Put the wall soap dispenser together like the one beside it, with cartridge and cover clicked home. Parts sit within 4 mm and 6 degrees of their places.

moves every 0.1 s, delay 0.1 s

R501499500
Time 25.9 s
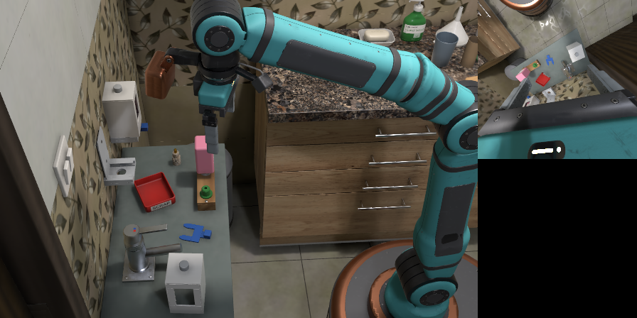C545 R493679445500600500476500403110

R503505505500499502500
R506514513501497505500
R510527523501495509500
R513537531501493513500
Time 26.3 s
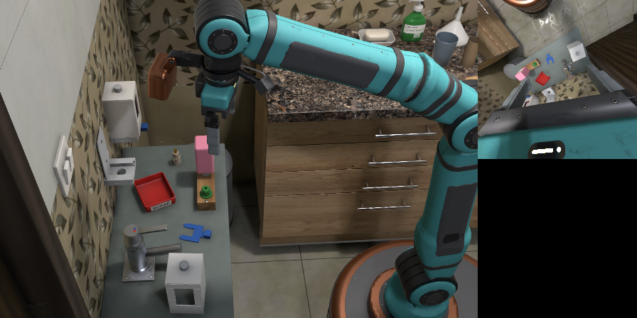C545 R494682448497600501478500402110

R513545537502493515500
R513548539502492516500
R512549539502492517500
R510550538502492517477
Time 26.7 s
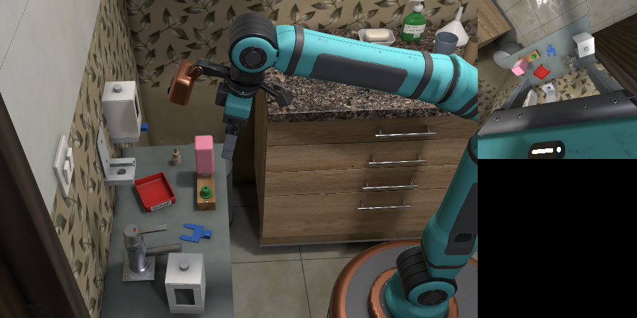C545 R498697460480598501487498401110

R508550537502492517500
R505551536501492518460
R501551535501493518478
R499552534500493518482
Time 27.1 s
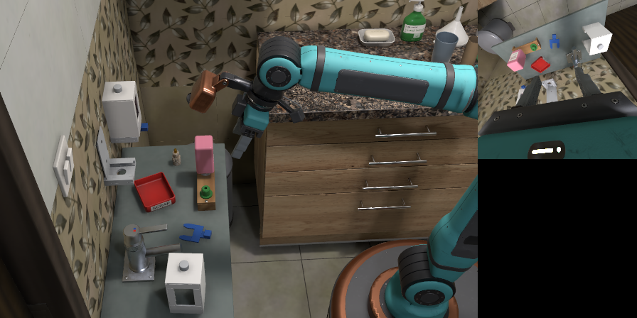C545 R500715472461592499498498400065

R496552533500493518500
R494553533500493519500
R492553532499493519500
R490553530499493519500
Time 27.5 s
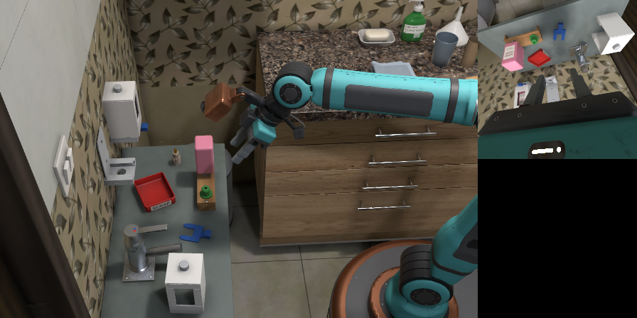C545 R498734484442581495507498400049

R488552529498493519500
R487552529498494519500
R487551529498494518500
R487551528499494518500
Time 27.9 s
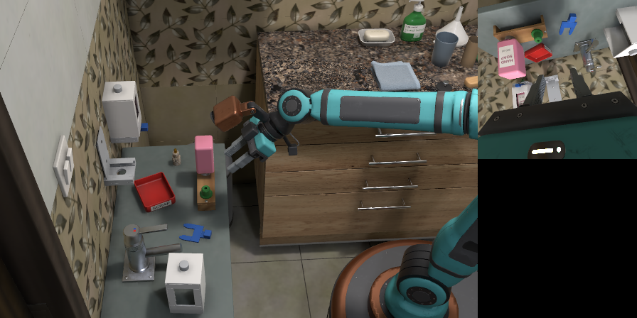C545 R494752494426566487516498401049

R486549524499495516496
R484548519499496513500
R483541511499497509500
R485532505500498505497
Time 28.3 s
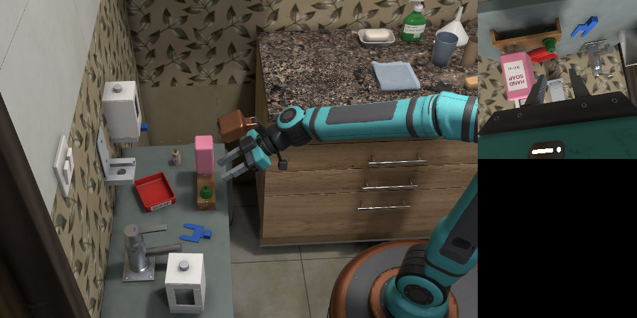C545 R489770502416551481522499402045

R490519500
R496509498500500501500
hold
hold
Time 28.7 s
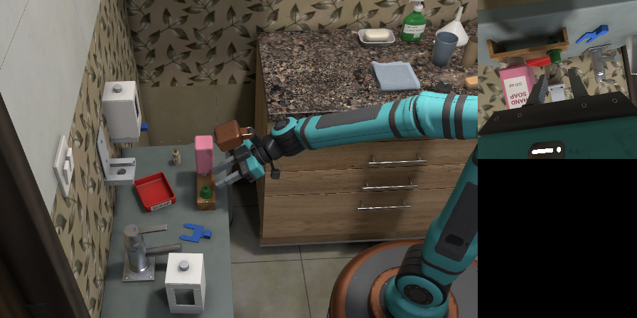C545 R485777503415549480523500403042

R500499500
hold
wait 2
R501497499
hold
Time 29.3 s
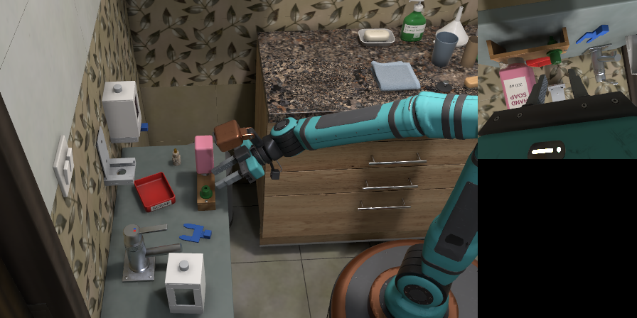C545 R485777503415549480523500403042

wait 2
R501499500
hold
R500500500
R495505498501500499500
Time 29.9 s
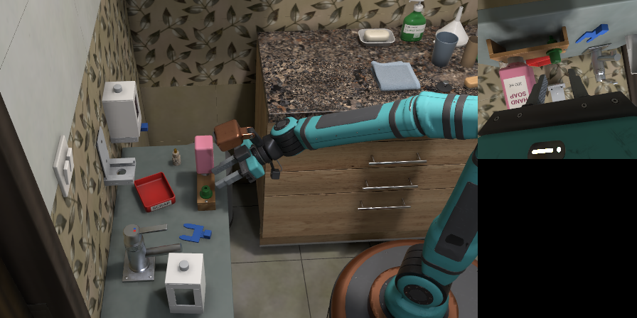C545 R485777503415549480523500403042

R490510497501500498496
R485515496501500497500
R484516496501500497500
R485515496501500497500
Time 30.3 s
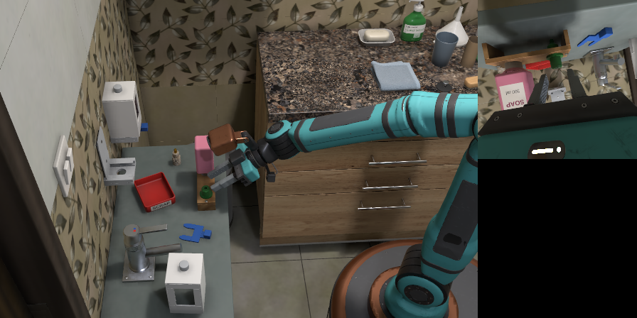C545 R481780502416551481523500403038

R488512496
R493506498
hold
hold
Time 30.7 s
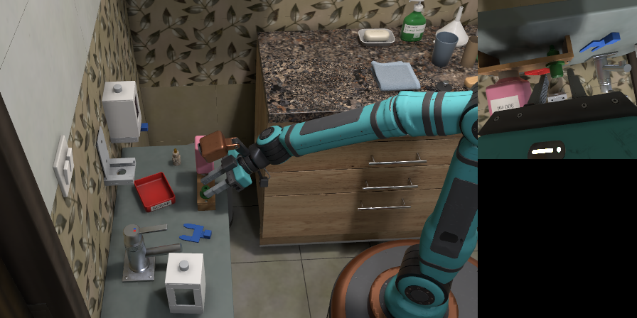C545 R477785501417553481523501403038

R501499499500500500462
hold
hold
hold
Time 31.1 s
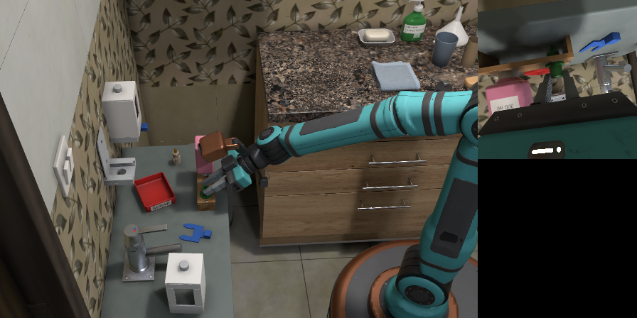C545 R477785501417553481523500403022

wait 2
R501487500
R500474500
R500459500
R499453499
R489448499
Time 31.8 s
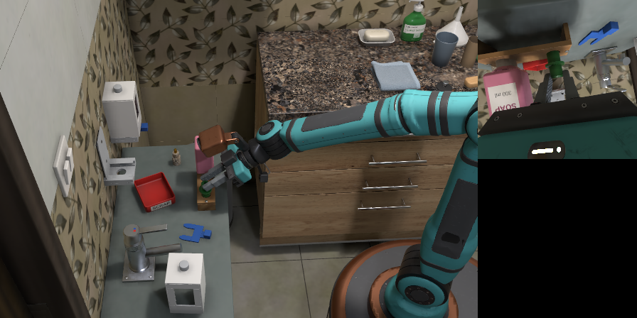C545 R477778501417553481523500403022

R476447499
R460451499
R450458499
R442467498
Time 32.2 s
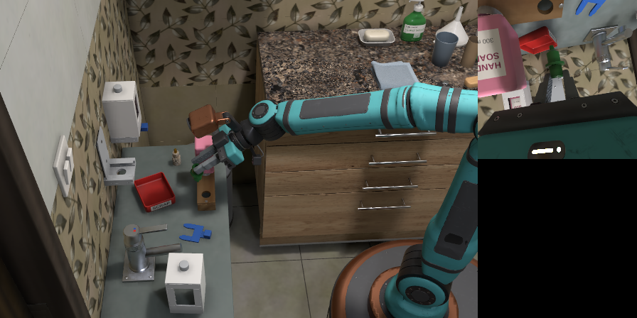C545 R470761501418553481523500403022

R438473498
R437477497
R437480497
R440486496
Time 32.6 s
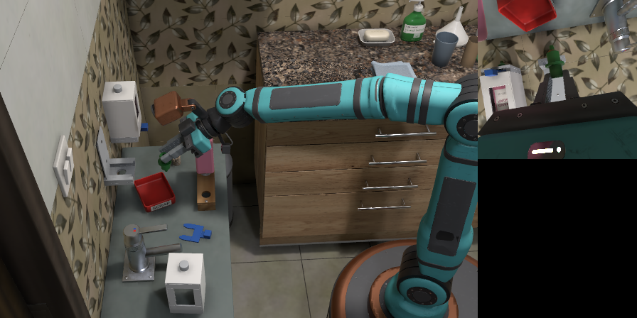C545 R449751500418554481523500403022

R444492497
R455498497
R467500498
R482500499
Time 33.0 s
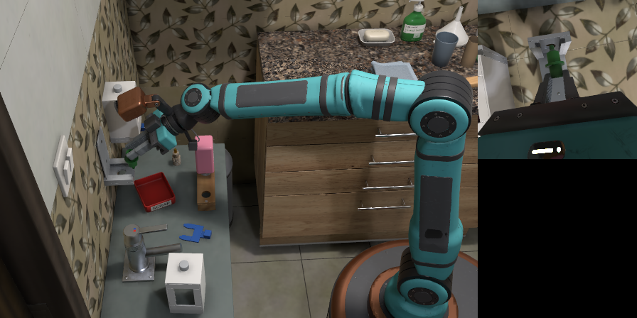C545 R429748499418554481523500403022

hold
hold
hold
hold
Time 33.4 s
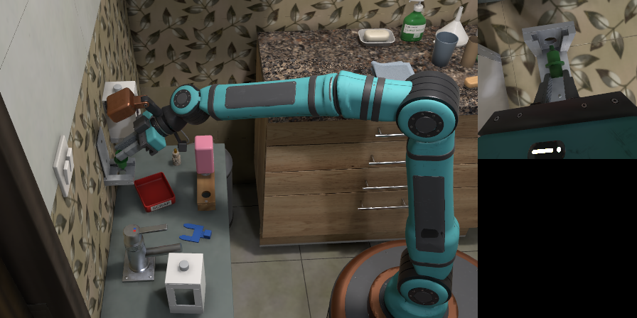C545 R424748499417553481523500403022

R497508500
R495516500
R494523500
R498522499
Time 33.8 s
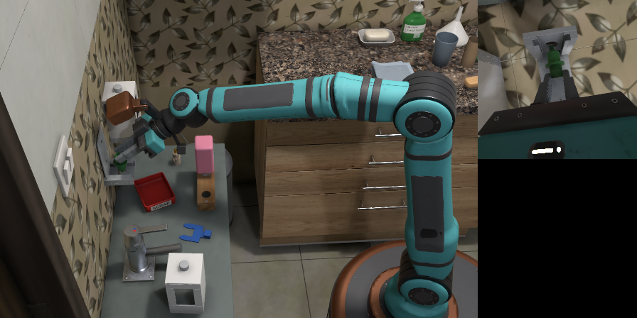C545 R423752499417553481523500403022

R501520499
R502518499
R501512500
hold
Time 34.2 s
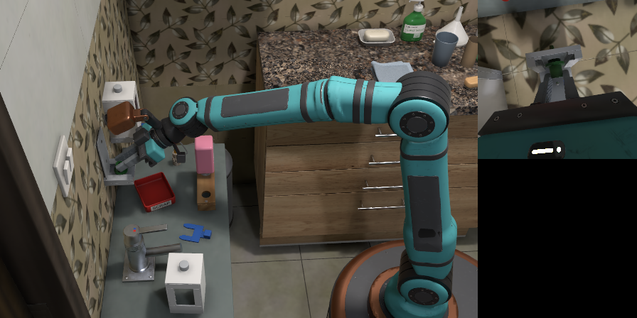C545 R422759499417553481523500403022

hold
hold
R500499500500500500515
hold
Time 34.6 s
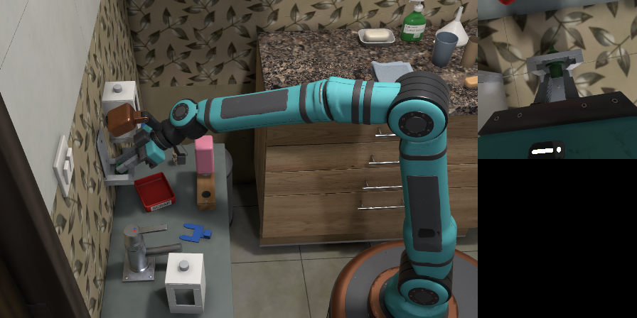C545 R422760499417553481523501403022

hold
R501499499
R508494501
R518485503
R534481501500501499500
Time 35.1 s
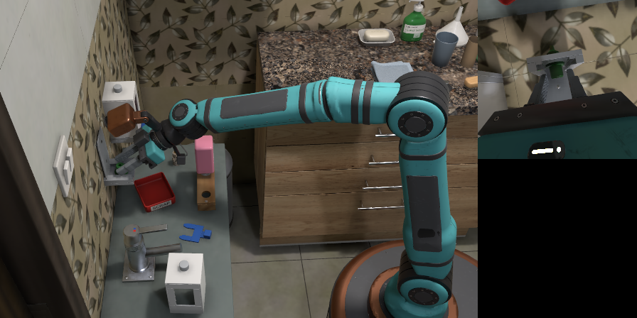C545 R423760499417553481523500403037

R549485494500504496500
R557498485500508492503
R560512476500511489500
R558522470501513487500
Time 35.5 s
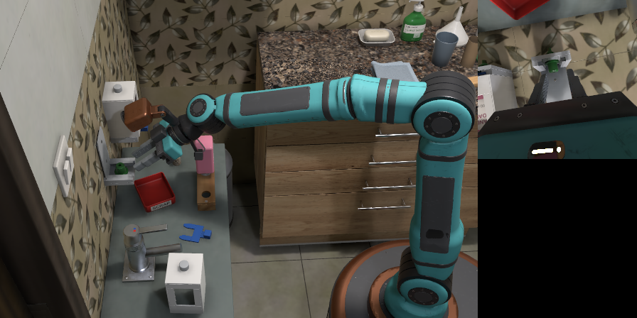C545 R437755498419556484519499402039

R558526467501514487500
R558526467501514487500
R558526467500514487500
R559527467500513487503
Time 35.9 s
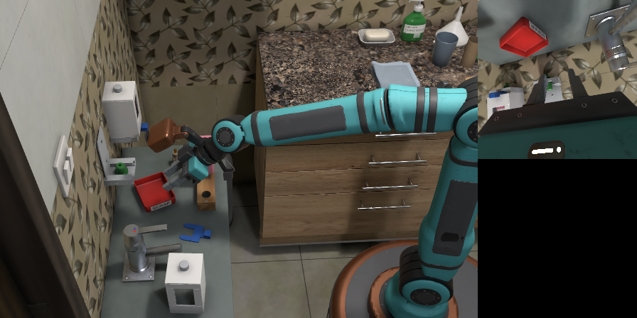C545 R457764487426568497503498400040

R559527467500513486500
R555530470500513487500
R546535474500512488500
R531537481500509491495
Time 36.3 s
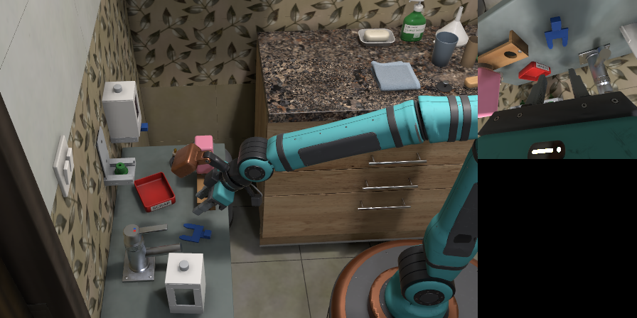C545 R477773475438578508487499401043

R515533489
R504524496499502498500
R500513499499501499500
hold
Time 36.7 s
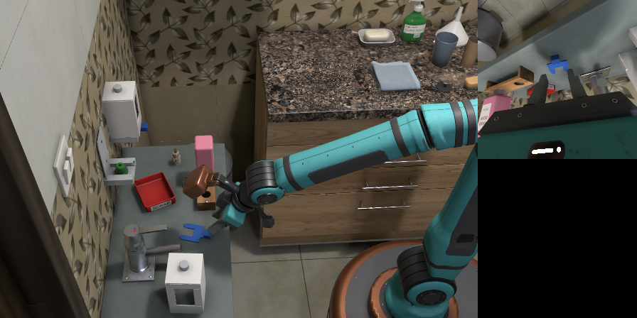C545 R484786471445583512479501402038

R501499500
hold
hold
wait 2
R497506501500500500497
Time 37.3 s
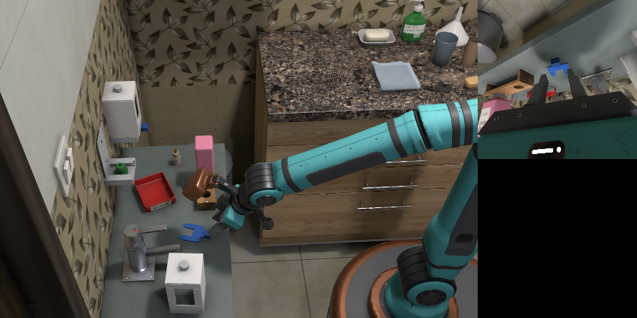C545 R484787471446583512478500402038

R494513502500500500495
R490521503
R490523503
R491521503
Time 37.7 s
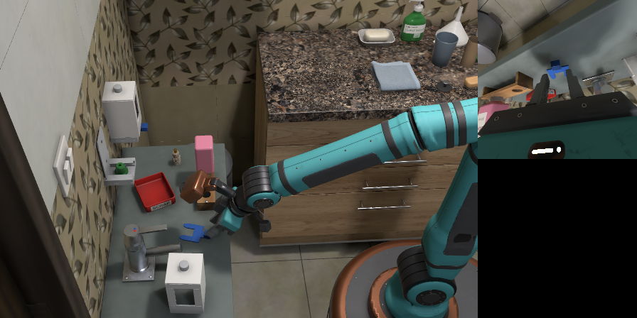C545 R482791471446583512478500402033

R493517502
R496509502
hold
hold
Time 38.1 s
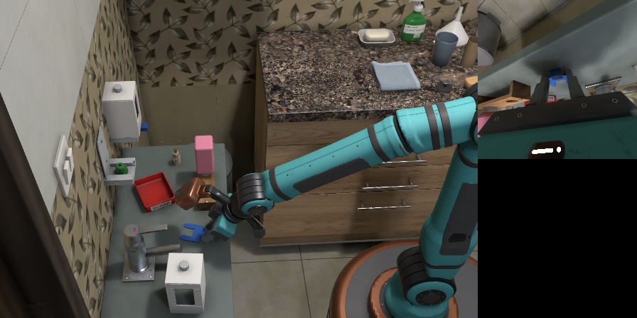C545 R479797472446583512478500402033

R501499500500500501467
hold
hold
hold
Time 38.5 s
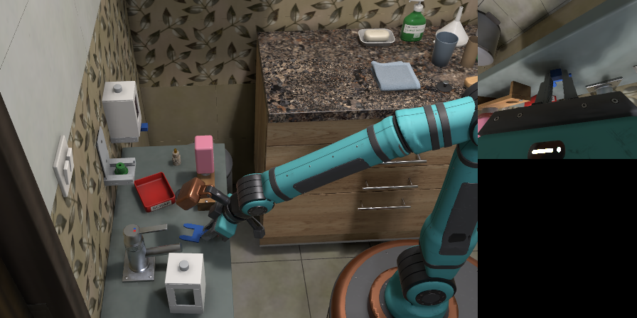C545 R479798472445583512478500402019

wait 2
R500487500
R499475501
R494462510500497500500
R487457521500495500500
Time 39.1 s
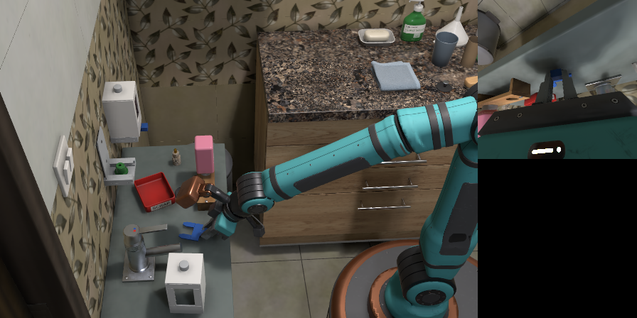C545 R479794472445583512479500402019

R480456531500492500500
R476458536500491500500
R475459538500490500500
R474459538500490501500
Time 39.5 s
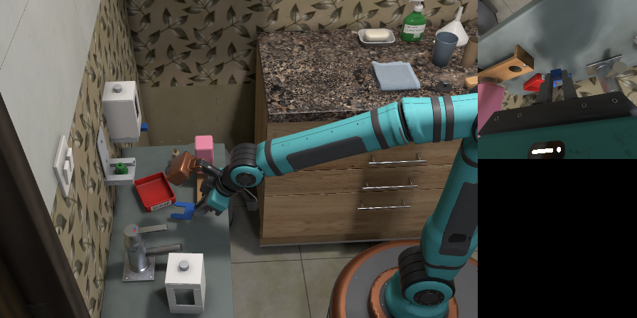C545 R473780481445583508486500401019

R474459538500490501500
R474461537501490501500
R470469532501492501500
R467479525500494500500
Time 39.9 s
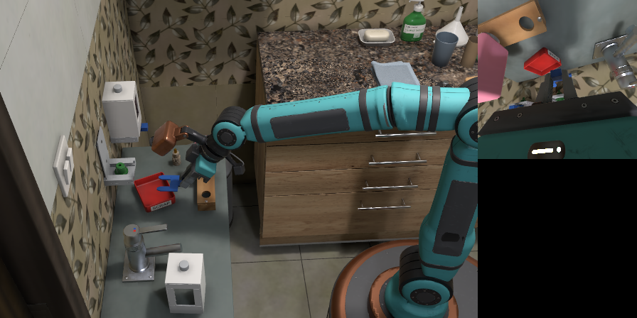C545 R464766494444583501499500400019

R468490514500496500500
R475498506
R486501501
hold
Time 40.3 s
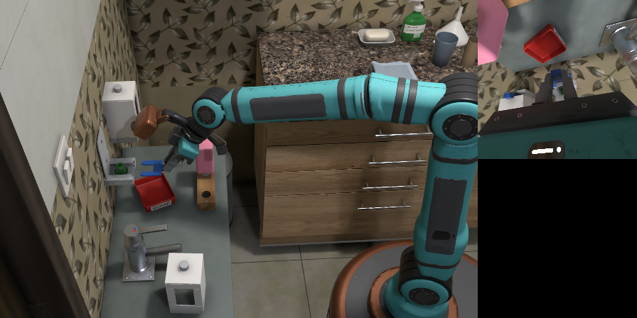C545 R453762501445583497505500400019

hold
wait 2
R500499500
R498499499
R496499499
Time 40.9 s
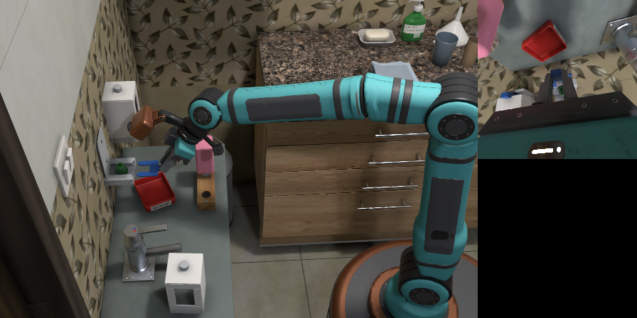C545 R451762501444583497505500400019

R494499499
R494499499
R494499499
R494498499
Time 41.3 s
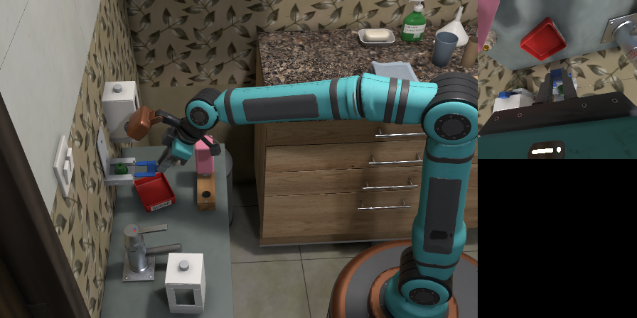C545 R449762501444583497505500400019

R496498500
hold
hold
hold
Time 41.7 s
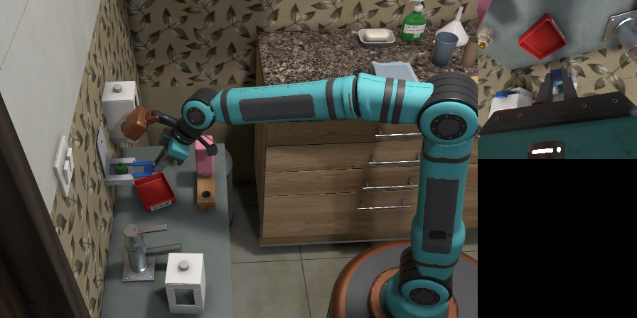C545 R448762501444583497505500400019

R493499499
R485499499
R477499498
R476499498
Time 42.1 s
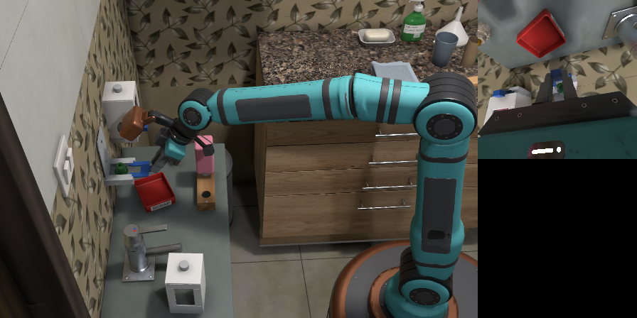C545 R444762500444583497505500400019

R479498498
R482499499
R489499500
hold
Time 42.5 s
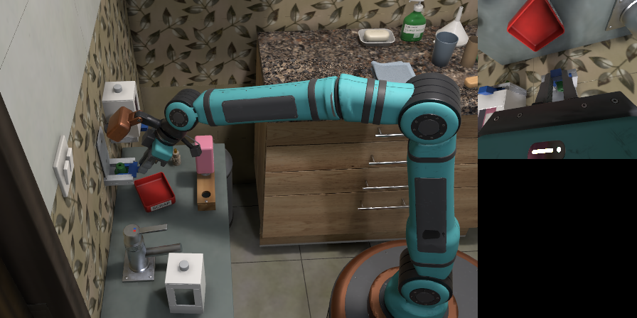C545 R437762500444583497505500400019

hold
hold
hold
R501499499500500500514
hold
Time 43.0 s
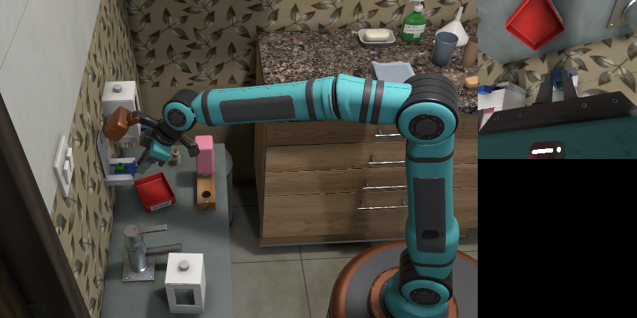C545 R436762500444583497505500400019

hold
hold
R501496500
R506485500
R514472502500500501507
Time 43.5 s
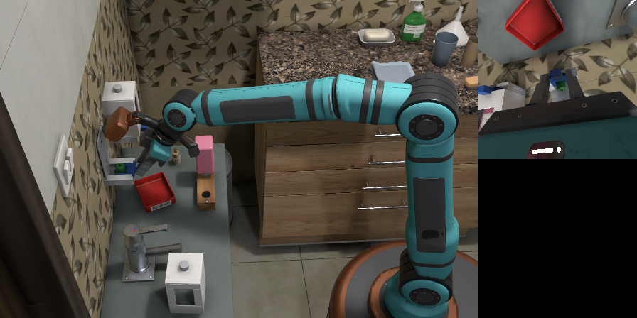C545 R436762500444583497505500400033

R529464507500500503500
R543464513500500506517
R554474520499500509500
R560484524499500512510
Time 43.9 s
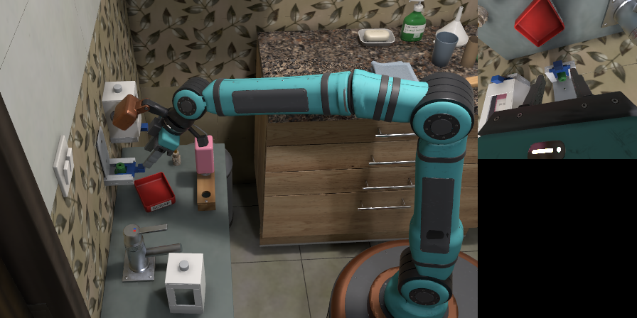C545 R444753502442581497505500400051

R561491527499500513500
R562493527500500513511
R562493526500500513500
R562494526500500512507
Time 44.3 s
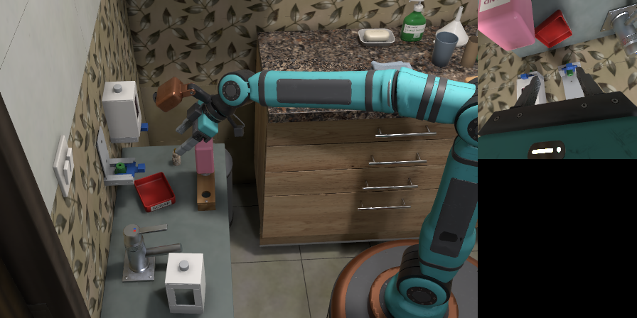C545 R465748511430572496505500400072

R557499525500500512500
R548506523500500511497
R527515516500500508500
R508519508
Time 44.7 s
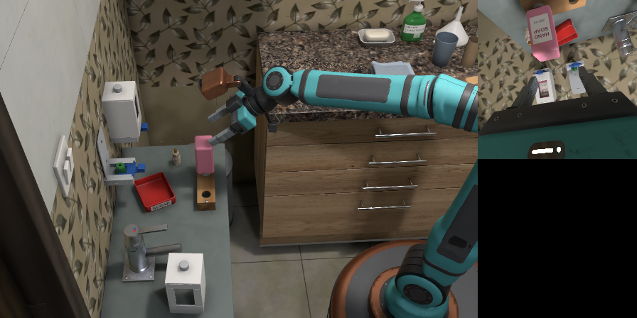C545 R485747519420560496506500400079

R497515502
hold
hold
hold
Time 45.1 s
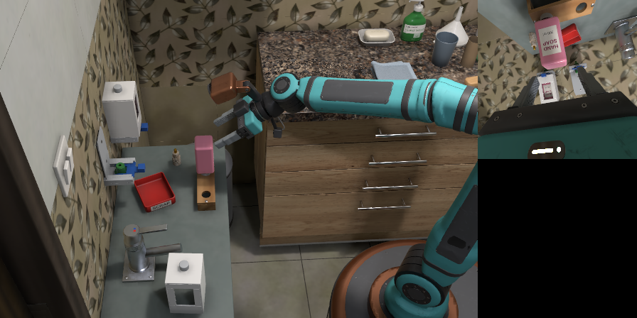C545 R486753522418557496506500400076

hold
hold
hold
R494507500500500500497
R486515500500500500496
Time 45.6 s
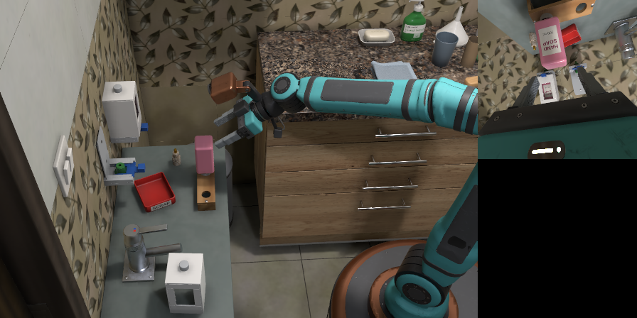C545 R486753522418557496505500400076

R479523501
R478524501
R480522500
R483518500
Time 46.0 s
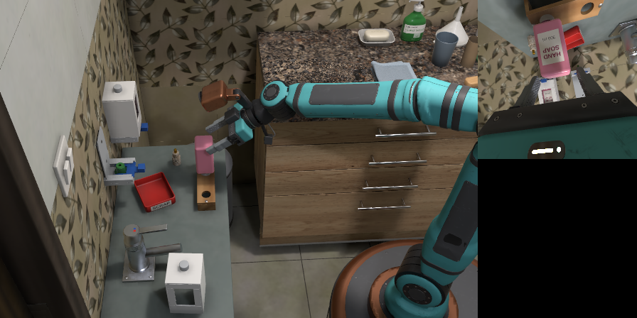C545 R479761522418558496505500400072

R489511499500500500497
hold
hold
R501498500500500500460
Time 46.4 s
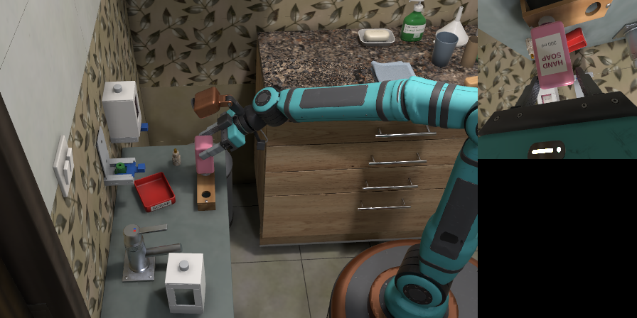C545 R475765522418558496505500400069

R501499500500500500460
R501499500500500500490
R501499500500500501490
R501499500500500501490
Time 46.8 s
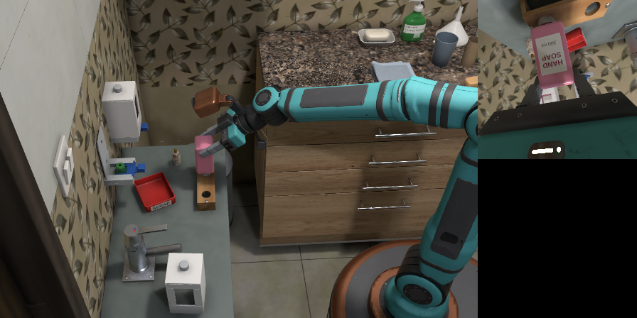C545 R475765522418558495505500400056

hold
R500499499501500500500
hold
hold
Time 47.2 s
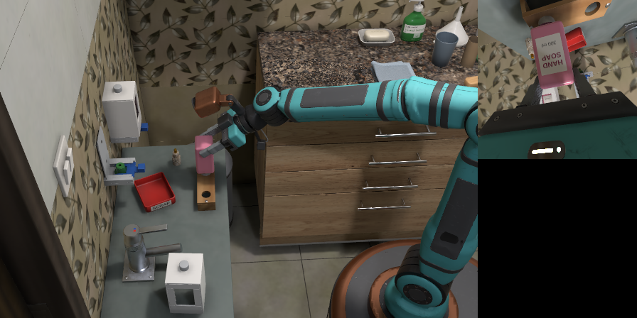C545 R475765522418558495505500400056

R501499500
hold
hold
R501487500
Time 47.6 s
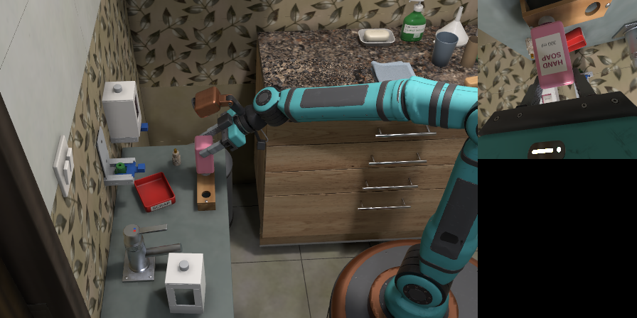C545 R476765522418557495506500400056

R499474499
R490458493
R479452487
R467451481
